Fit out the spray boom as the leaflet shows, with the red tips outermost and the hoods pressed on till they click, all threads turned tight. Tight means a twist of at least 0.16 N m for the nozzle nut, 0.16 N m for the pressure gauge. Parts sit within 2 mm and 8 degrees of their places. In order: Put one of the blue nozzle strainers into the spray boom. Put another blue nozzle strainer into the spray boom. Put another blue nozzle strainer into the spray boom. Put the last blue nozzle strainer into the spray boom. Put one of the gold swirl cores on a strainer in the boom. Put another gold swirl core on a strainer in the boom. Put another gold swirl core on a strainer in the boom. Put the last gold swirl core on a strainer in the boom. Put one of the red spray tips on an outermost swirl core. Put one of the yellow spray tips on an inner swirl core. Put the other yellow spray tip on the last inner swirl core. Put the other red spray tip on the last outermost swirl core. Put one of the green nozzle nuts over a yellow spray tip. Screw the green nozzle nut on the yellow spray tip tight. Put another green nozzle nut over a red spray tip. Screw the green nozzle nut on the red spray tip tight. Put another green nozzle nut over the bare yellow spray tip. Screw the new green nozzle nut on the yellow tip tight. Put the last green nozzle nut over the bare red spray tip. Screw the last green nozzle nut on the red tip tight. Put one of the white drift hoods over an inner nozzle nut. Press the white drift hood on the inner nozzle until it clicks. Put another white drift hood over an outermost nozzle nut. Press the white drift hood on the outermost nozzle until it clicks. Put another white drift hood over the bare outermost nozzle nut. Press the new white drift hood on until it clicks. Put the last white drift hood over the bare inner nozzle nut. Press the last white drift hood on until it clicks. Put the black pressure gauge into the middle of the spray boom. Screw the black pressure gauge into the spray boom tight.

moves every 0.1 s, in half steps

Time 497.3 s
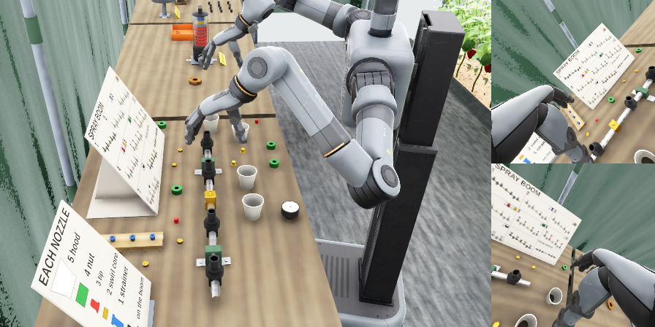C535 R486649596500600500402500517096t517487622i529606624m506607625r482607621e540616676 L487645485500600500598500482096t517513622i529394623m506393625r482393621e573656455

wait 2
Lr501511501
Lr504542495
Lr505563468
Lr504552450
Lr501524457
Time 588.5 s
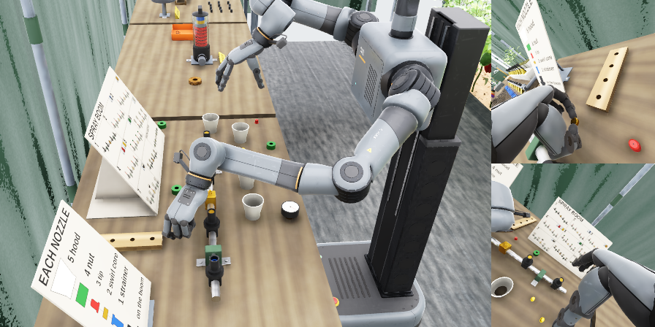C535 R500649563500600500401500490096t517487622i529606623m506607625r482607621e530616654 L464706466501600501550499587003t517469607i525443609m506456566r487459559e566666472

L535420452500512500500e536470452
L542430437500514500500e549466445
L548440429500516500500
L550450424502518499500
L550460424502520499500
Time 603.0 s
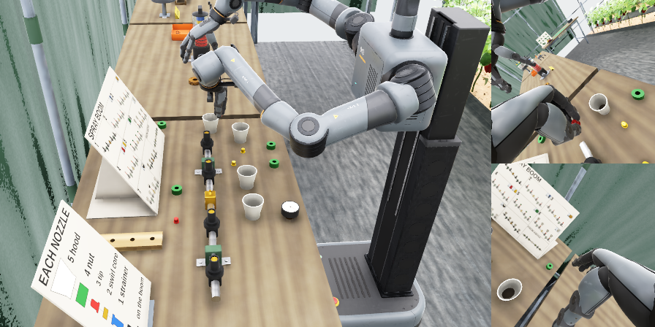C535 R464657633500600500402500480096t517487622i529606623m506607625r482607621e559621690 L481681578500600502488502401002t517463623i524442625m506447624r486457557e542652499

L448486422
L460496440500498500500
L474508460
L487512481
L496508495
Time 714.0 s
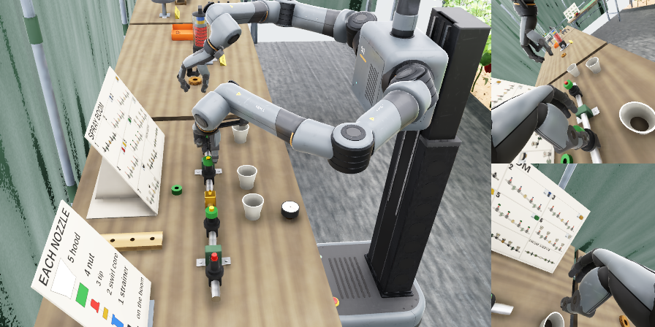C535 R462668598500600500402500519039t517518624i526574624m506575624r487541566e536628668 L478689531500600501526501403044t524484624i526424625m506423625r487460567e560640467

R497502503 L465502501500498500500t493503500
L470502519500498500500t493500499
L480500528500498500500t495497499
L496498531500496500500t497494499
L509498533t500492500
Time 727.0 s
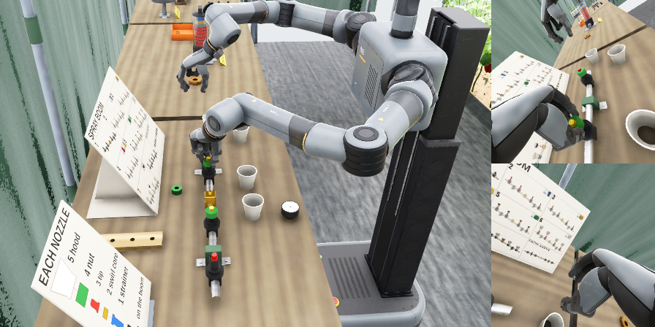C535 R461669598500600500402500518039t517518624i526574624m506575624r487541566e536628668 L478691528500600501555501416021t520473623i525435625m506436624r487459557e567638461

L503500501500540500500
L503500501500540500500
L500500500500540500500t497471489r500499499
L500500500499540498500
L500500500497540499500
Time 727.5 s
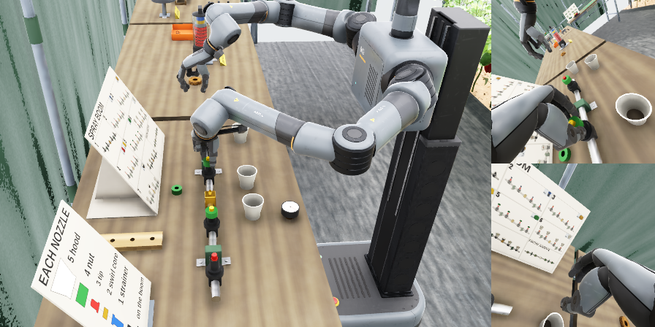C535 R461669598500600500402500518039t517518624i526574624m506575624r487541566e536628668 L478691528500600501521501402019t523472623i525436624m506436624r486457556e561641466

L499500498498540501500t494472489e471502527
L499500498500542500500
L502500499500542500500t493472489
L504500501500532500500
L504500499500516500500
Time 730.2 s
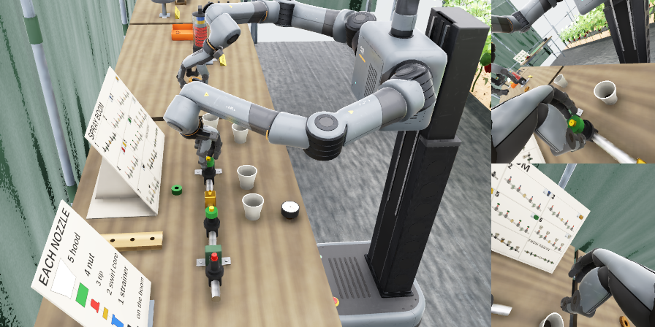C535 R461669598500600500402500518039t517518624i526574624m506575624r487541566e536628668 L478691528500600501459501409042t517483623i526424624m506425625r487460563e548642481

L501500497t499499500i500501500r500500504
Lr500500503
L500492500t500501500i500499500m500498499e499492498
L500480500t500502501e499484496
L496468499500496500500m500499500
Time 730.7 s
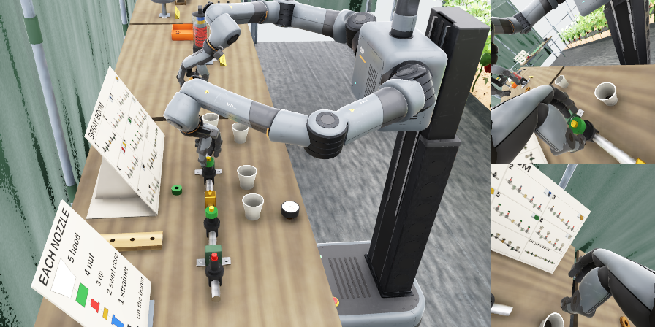C535 R461669598500600500402500518039t517518624i526574624m506575624r487541566e536628668 L478689527500600501460501408044t517483623i526424624m506423624r487460566e548640480

L489462498500488500500
L477468495500478500500
L468484492500468500500
L461496492500464500500
R501500502 L459504493500462500500
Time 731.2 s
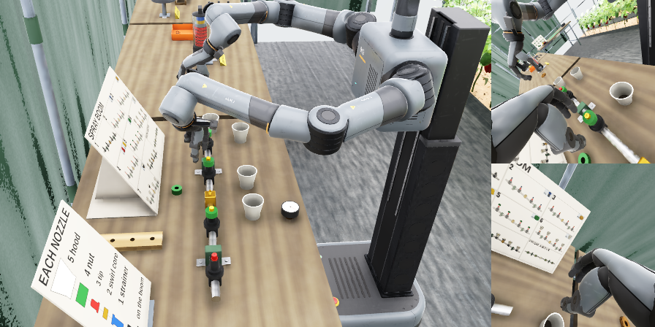C535 R461669598500600500402500518039t517518624i526574624m506575624r487541566e536628668 L470683526500600501485501401044t516484624i526423624m506423625r487460566e548637480

R501500502 L461508492500462500500
L463512489501464502500
L463520489501464502500
L461530490500464500500e499502504
L463546491500464500500
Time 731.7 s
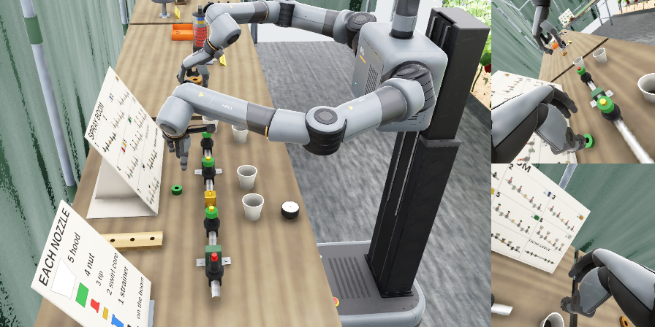C535 R461669598500600500402500518039t517518624i526574624m506575624r487541566e536628668 L459689523501600501520501402044t516484624i526423624m506423625r487460566e547638481

L466564493501466502500
L475570494501476502500
L486562496501488502500
L496544499
L500522500498498501500
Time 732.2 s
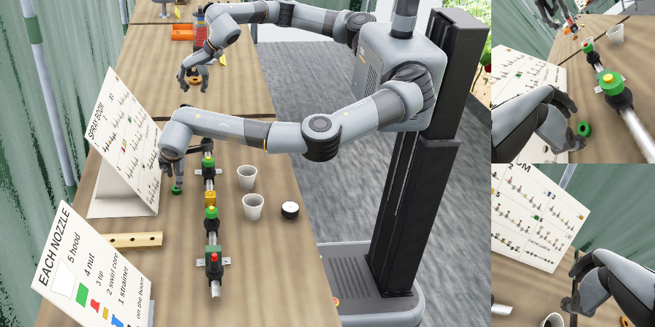C535 R461669598500600500402500518039t517518624i526574624m506575624r487541566e536628668 L454704522500600502535502406044t516484624i526423624m506423625r487460566e546645484

L500506500
hold
L502500499
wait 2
L500500500
hold
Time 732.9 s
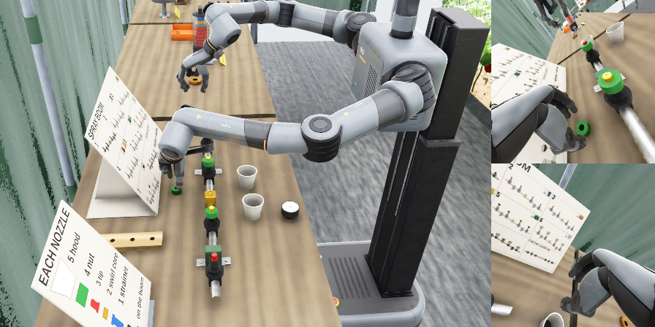C535 R461669598500600500402500518039t517518624i526574624m506575624r487541566e536628668 L454705522500600501535501407044t516484624i526423624m506423625r487460566e546645484

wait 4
L502498499
hold
hold
hold
L500516500t500495500i500504501m500504500
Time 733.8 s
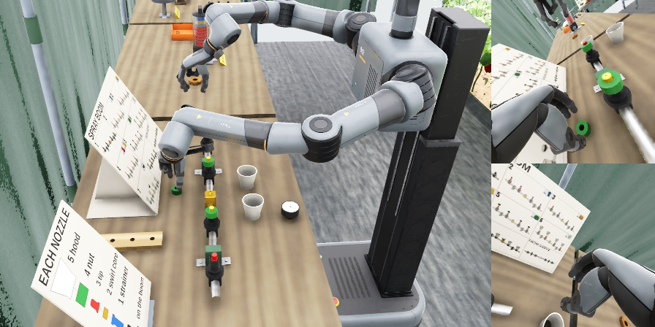C535 R461669598500600500402500518039t517518624i526574624m506575624r487541566e536628668 L454705522500600501535501406044t516484624i526423624m506423625r487460566e547645484

L501530502
L501536502t500497499i500501500m500501499
L500532500t501492499i500503499m500504499r500500499
L500524500t500499500i500501500m500501500r500500501
L500512500
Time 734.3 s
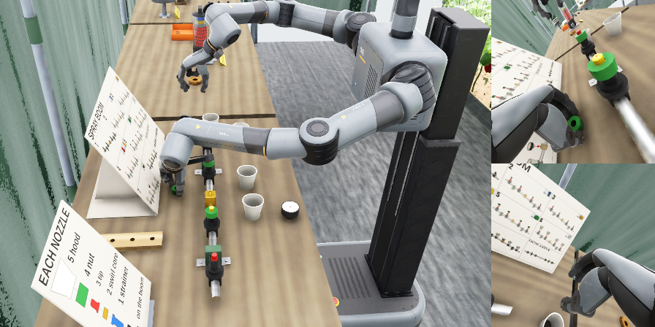C535 R461669598500600500402500518039t517518624i526574624m506575624r487541566e536628668 L454713522500600501535501406032t517477623i526427625m506428624r487460567e546649487

L500504500r500500501
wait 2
Lt500494500i499506500m500505500
hold
Li499507500m500505500
Lt500495500i499507500m500505500
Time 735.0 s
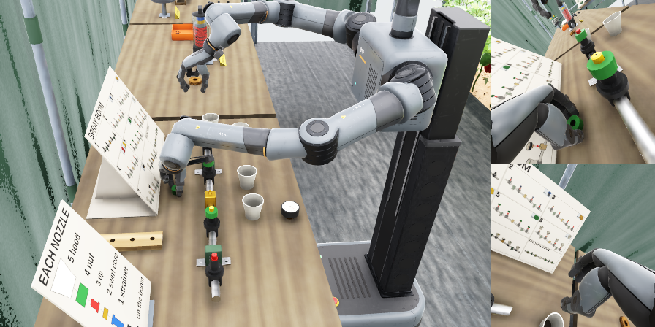C535 R461669598500600500402500518039t517518624i526574624m506575624r487541566e536628668 L454713522500600501535501407025t517474624i525432625m506432625r487460567e546649487

Lt500499500i500502500m500501500
Lt501493498i500504498m500502499r500500499
Lt502486496i500506498m500504498r500500497
Lt502483495i499508497m500506497
Li499509498r500500497
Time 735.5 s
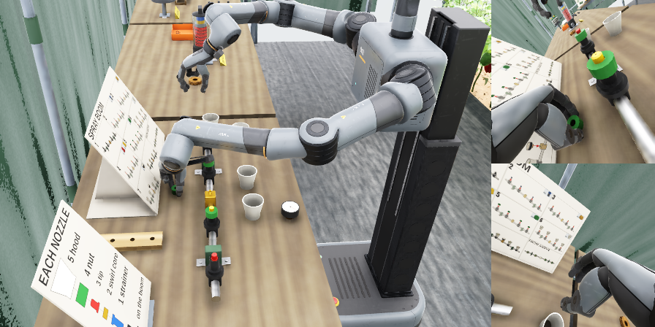C535 R461669598500600500402500518039t517518624i526574624m506575624r487541566e536628668 L454713522500600501535501407022t517472623i525434625m506433624r487460565e546649487

Li499510498m500508498r500500497
Lr500500497
Lt501485496i499510497r500500497
hold
L500494500m500507497r500500497
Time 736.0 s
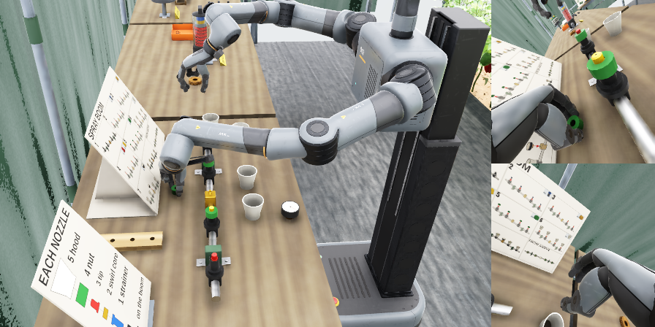C535 R461669598500600500402500518039t517518624i526574624m506575624r487541566e536628668 L454713522500600501535501407022t517472623i525434625m506434625r487460561e546649487

L502482499
L503460490500496500500
L509440478500490500500r500499498e517472458
L516430459502482499500e533464440
L524430439502474499500e548466429
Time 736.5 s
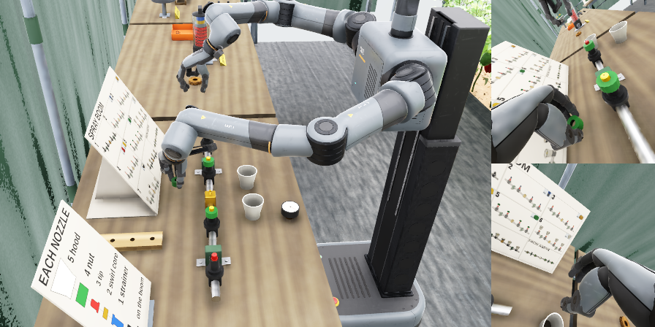C535 R461669598500600500402500518039t517519624i526574624m506575624r487541566e536628668 L456701518500600501542501409022t516472623i525434625m506434624r487459557e550644478

R501500497 L531438422500468500500r500499499e559468425
Re499506498 L532448415500464500500e563466430
L531456418502462499500
R501500502 L530462420502464499500
L530466420500464500500
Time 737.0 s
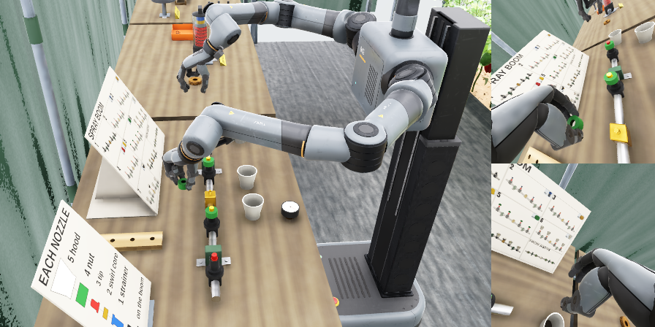C535 R461669598500600500402500518039t517518624i526574624m506575624r487541566e536629668 L464688495500600502570501429022t516472623i525434625m506434624r486458556e567635460

R501500502 L529470418499464498500
L531472418499464498500
L531474418500464500500
L531480418500464500500e556466479
L531482416500464500500
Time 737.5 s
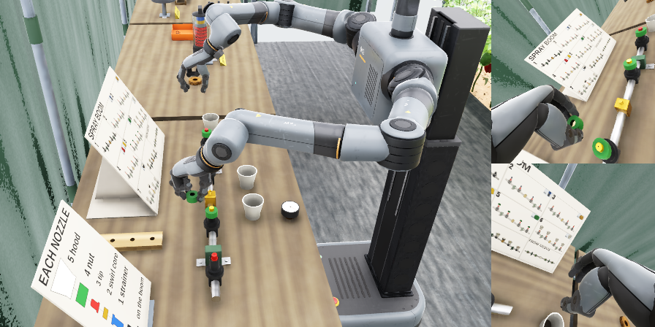C535 R461669598500600500402500518039t517518624i526574624m506575624r487541566e536629668 L472681473500600501590501457022t516472623i525434625m506434624r486458556e583627452

L531482418499464498500
L531486418499464498500
L531490418500464500500
L531494418500462500500
L531500418500462500500
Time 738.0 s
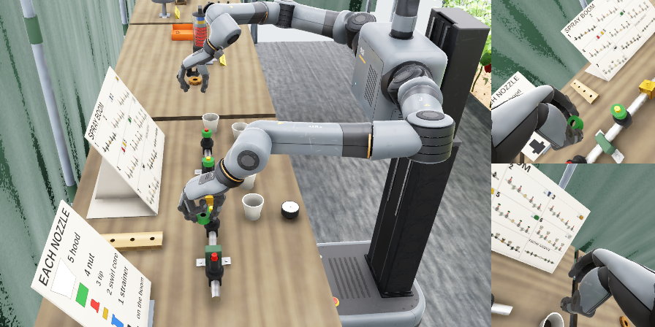C535 R461669598500600500402500518039t517518624i526574624m506575624r487541566e536629668 L481677450500600501600500491022t516472623i525434625m506434624r486458556e594621449

L531508418498464501500
L527516432497470499500
L518526454499480498500
L508528474500488500500
L501518491
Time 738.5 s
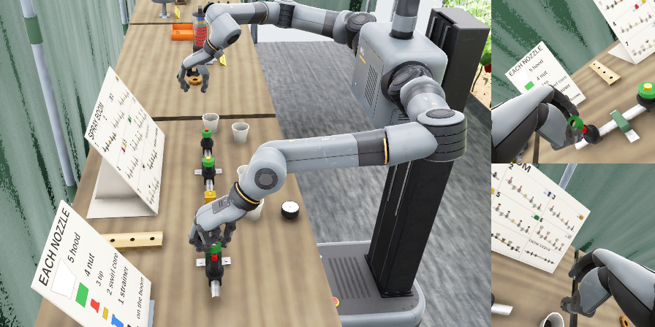C535 R461669598500600500402500518039t517518624i526574624m506575624r487541566e536629668 L487682434500600501599499515022t516472623i525434625m506434624r486458556e599620449

hold
hold
L501500502
hold
hold
hold
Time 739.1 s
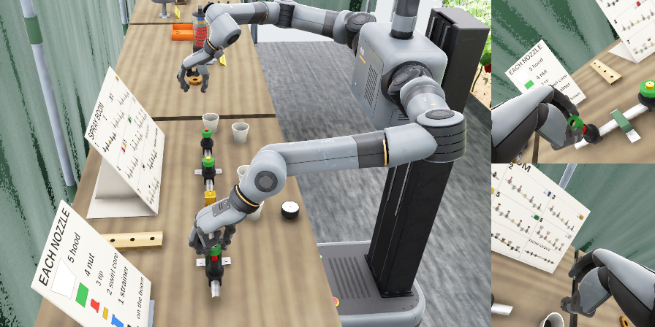C535 R461669598500600500402500518039t517518624i526574624m506575624r487541566e536629668 L487683434500600501599500515022t516472623i525434625m506434624r486458556e599620449

L501514504
L501530504
L501530502
L500522500
L502518499
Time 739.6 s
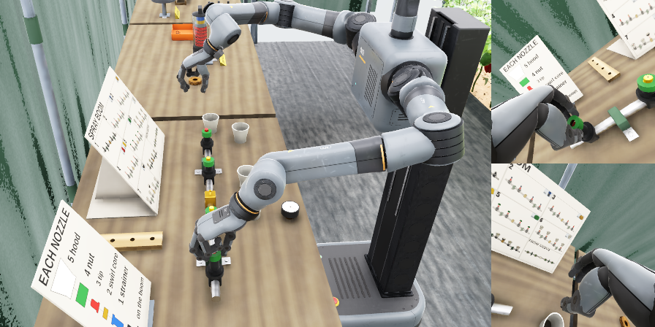C535 R461669598500600500402500518039t517518624i526574624m506575624r487541566e536629668 L487689434500600501599500515022t516472623i525434625m506434624r486458556e598622449

L502516499
L501512502
hold
hold
L501502502500516500500
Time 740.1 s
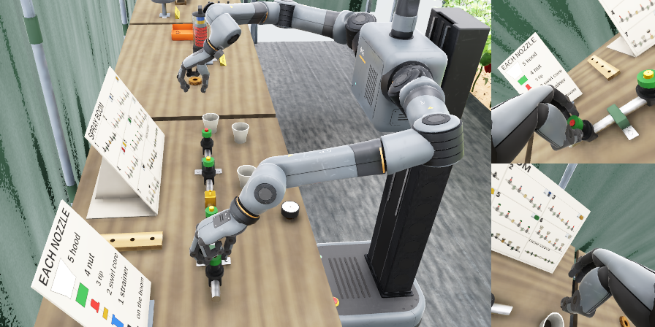C535 R461669598500600500402500518039t517518624i526574624m506575624r487541566e536629668 L487691434500600501599500515022t516472623i525435625m506434624r486458556e598623448

L501502502500532500500
L501502502500538500500t503484496r500499500
L501502502501540497500
L503502501501540497500e480508503
L503502501500538500500
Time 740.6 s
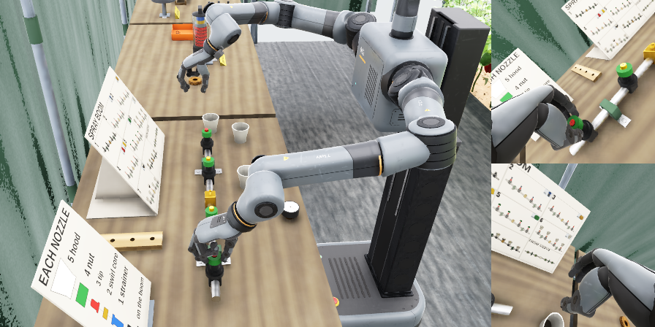C535 R461669598500600500402500518039t517518624i526574624m506575624r487541566e536629668 L487691434500600501598500481022t517472624i525434625m506434624r486457556e595625449

L503502503500538500500
L503502503500536500500t502488497i500507498m500505498
L501502504501522497500t501496499i500502499m500502499
L501502504501508497500t500501500i500499500m500499500
Lt500501500i500499500m500499500
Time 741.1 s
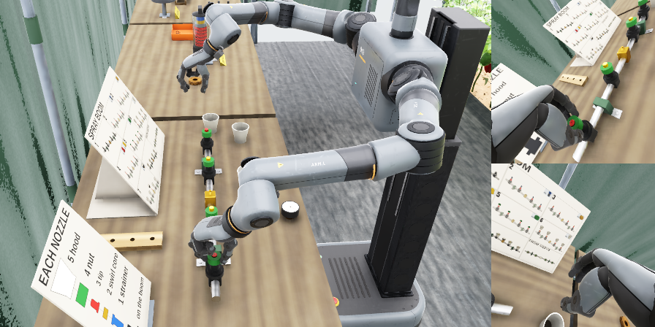C535 R461669598500600500402500518039t517518624i526574624m506575624r487541566e536629668 L487691434500600501591500458024t516474624i525434625m506433624r486457556e590628450

Lt500501500i500498500m500498500
Lt501502500i500497500m500498500
Lt501505500i501493500m500494500r500501502
Lt501510500i501491500m500489500r500501505
Lt500507500m500493500r500501505
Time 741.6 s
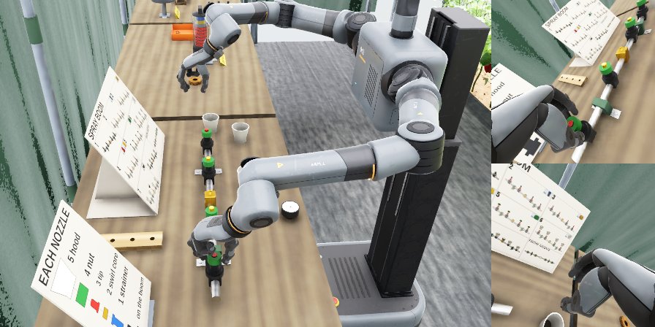C535 R461669598500600500402500518039t517518624i526574624m506575624r487541566e536629668 L487691435501600501591500458037t517479624i526427625m506426624r487458558e590628450

L501498497r500501505
R499500498 Lr500501505
Lr500501504
Lr500501503
L492492501
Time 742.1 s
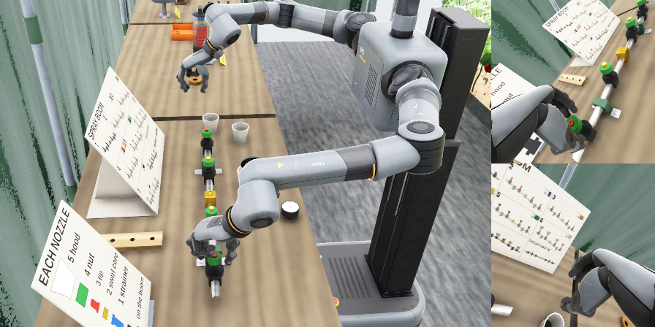C535 R461669598500600500402500518039t517518624i526574624m506575624r487541566e536629668 L487691434501600501591500458045t517484624i526423625m506422624r487459566e590628450

L481486500501502502500
R501500502 L473488494
L467496490500498500500
L465500495
L464500506498498501500t500496500
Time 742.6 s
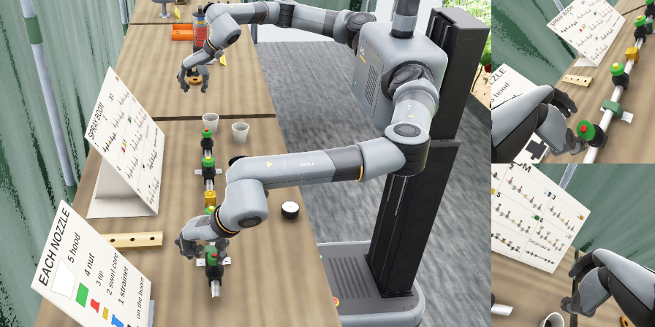C535 R461669598500600500402500518039t517518624i526574624m506575624r487541566e536629668 L481689432500600501591500459049t516488624i526423625m506422624r487460566e583631452

R499500503 L470498519498496501500
L478500529t502492499
L491500537501498502500t505490499
L505498540500496500500t507491500
L522498535502494499500t511494501
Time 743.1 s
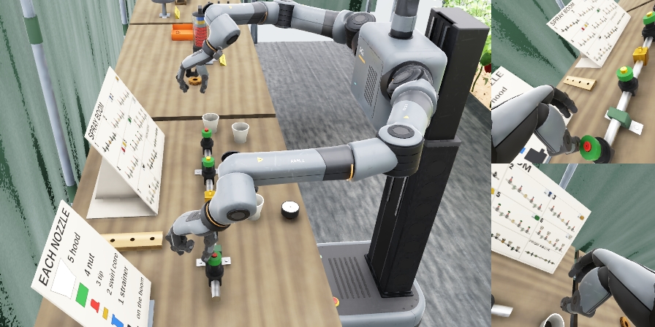C535 R461669597500600500402500518039t517518624i526574624m506575624r487541566e536629668 L476690437500600500592500460039t508478622i526423625m506422624r487460566e582631452

L536498524t512500501
L538500500500496500500t507504501
R503498495 L532502481500494500500t504506501
L519504468t500507501
L509504463502496499500t496507501e498494501
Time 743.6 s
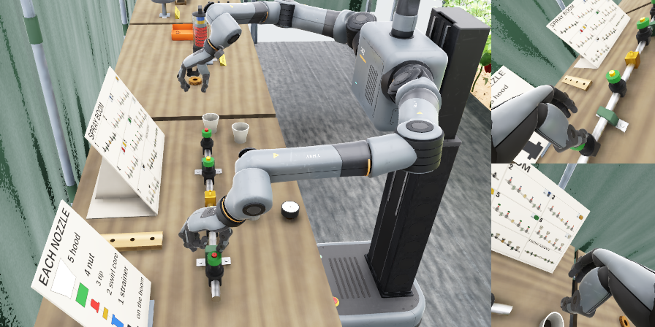C535 R461668598500600500402500518039t517518624i526574624m506575624r487541566e536629668 L483689438500600501593501464039t526478623i526423625m506422624r487460566e590628450

L495504466t495508501
L480502471500498500500t494504500
L468504488500498500500t493500499
R498502501 L465502501498496501500t493497499
L468498517t495494499
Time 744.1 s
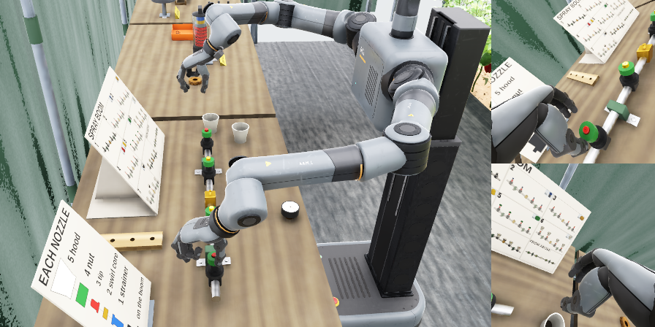C535 R461669597500600500402500518039t517518624i526574624m506575624r487541566e536629668 L479690431500600501595500467052t516491623i526423625m506422624r487460566e583630452

R499500504 L475498527500498500500t498492500
L489498535t502491500
L503500539500496500500t506490500
L518502534t509493501
L529502528502496499500
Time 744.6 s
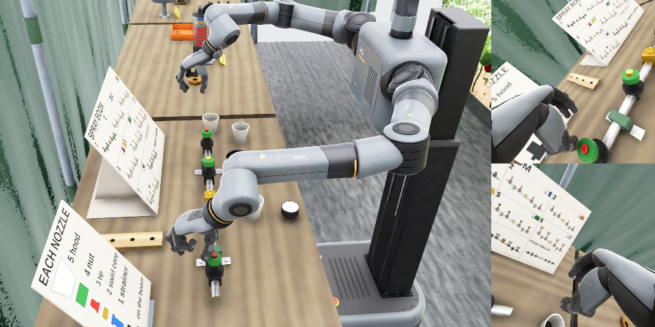C535 R461669597500600500402500518039t517518624i526574624m506575624r487541566e536629668 L476689437500600500595500469035t507474621i526423625m506422624r487460566e584629451

L538504512502494499500t511505502
L535504492t509508502
R502498493 L524506483502496499500t507511502
R499500492 L512508485t503513502
L504504492t499510501
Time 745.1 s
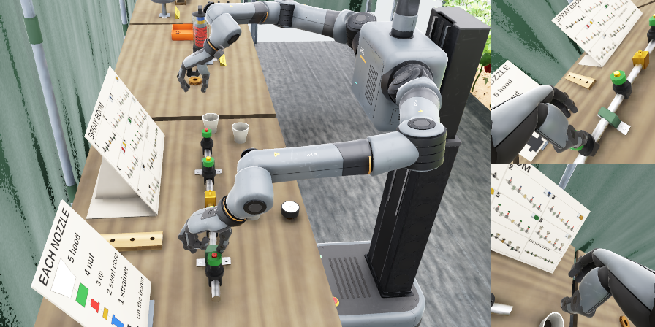C535 R461669598500600500402500518039t517518624i526574624m506575624r487541566e536629668 L483690438500600501596500472042t524481624i526423625m506422624r487460566e591626450

Lt497507500
L499498503t496504500
Lt496500499
R501500502 L499500496t496497499
L502500482t497496499
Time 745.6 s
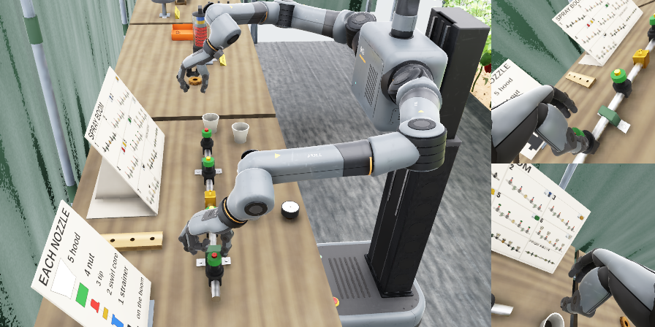C535 R461669598500600500402500518039t517518624i526574624m506575624r487541566e536629668 L483690437500600501596500472048t519487624i526423625m506422624r487460566e591626450

R501500502 L499500473500498500500t497495500
L488500470500496500500
L476500479t496494500
L467500490500498500500
L466500505498496501500t499492499
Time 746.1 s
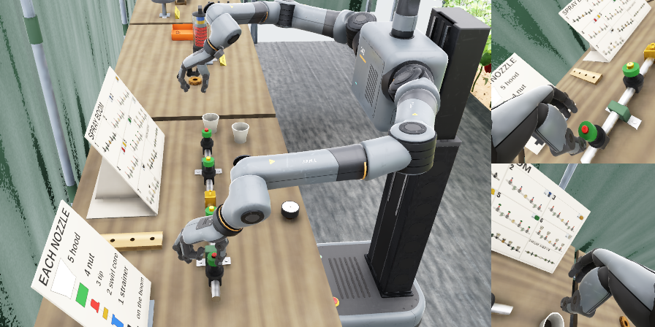C535 R461669598500600500402500518039t517518624i526574624m506575624r487541566e536629668 L480690431500600501597500475048t514487624i526423625m506422624r487460566e585629451

L471500520t501492499
L481500530501498502500t503492499
L495502535501496502500t505494500
L510504535500496500500t507497501
L524504528502496499500t507502501
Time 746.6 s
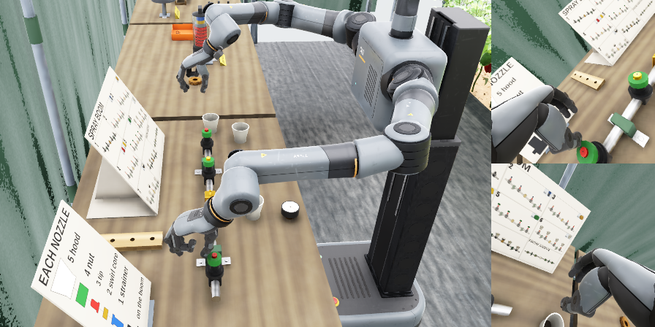C535 R461669598500600500402500518039t517518624i526574624m506575624r487541566e536629668 L476690438500600500597500477037t515476622i526423625m506422624r487460566e585629451

L531502511502496499500t505505501
R501498497 L533500493500496500500t503507501
R501498496 L531502479500496500500t500509501
L521502468500496500500t497509501
L508502461500496500500t494509501e498496501
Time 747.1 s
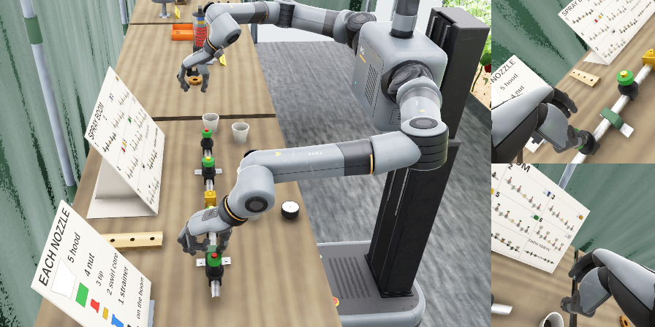C535 R461668598500600500402500518039t517518624i526574624m506575624r487541566e536629668 L483689437500600501598500481042t524481623i526423625m506422624r487460566e592626449

L492504463t493506500
L476504474500498500500t493502500
L469502489t495500500
R499502504 L468498505500498500500t497498500
R502500506 L470496519500496500500t499496500
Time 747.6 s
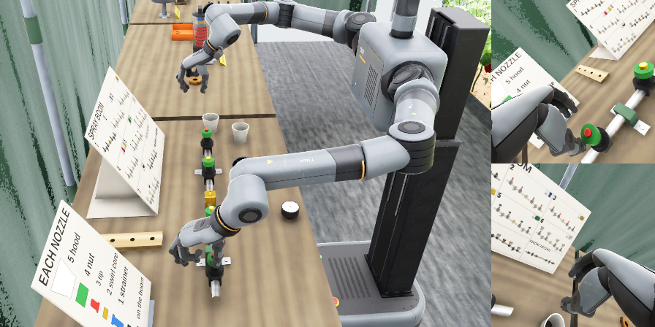C535 R461669597500600500402500518039t517518624i526574624m506575624r487541566e536629668 L478690430500600501599500484050t513489624i526423625m506422624r487460566e586629451

L482498527t502494500
L493500534500496500500t505493500
L504502537500496500500t509493500
L519502536500496500500t511496501
L529502530502496499500
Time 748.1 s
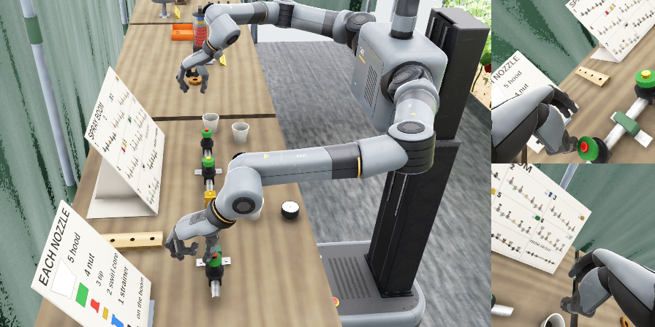C535 R461669597500600500402500518039t517518624i526574624m506575624r487541566e536629668 L477690435500600500599500486036t504475621i526423625m506422624r487460566e587627451

L537502521504494499500t516506502
L538506493t513512502
R501498496 L530508471500494500500t508514502
R498500488 L513506458500494500500t503510501
L499506460t500508501
